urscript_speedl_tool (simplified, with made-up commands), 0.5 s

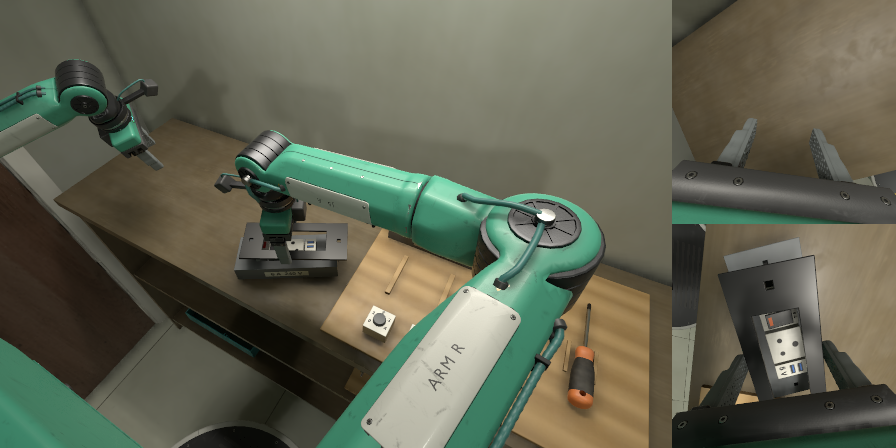R -119 546 440, 0 100 9, 4 -9 100, 85. L -440 489 653, 7 94 34, 43 28 -86, 61. Base. Camera 635, -3 76 65, 100 4 0

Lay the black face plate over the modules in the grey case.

right: speedl(in_tool([0.037, 0.004, 0.019, 0.04, 0.02, -0.07]), a=5)
right: rq_move(84)
left: speedl(in_tool([0.000, 0.000, 0.000, 0.00, 0.00, 0.00]), a=5)
left: rq_move(114)
set_base([0.000, 0.000, 0.000])
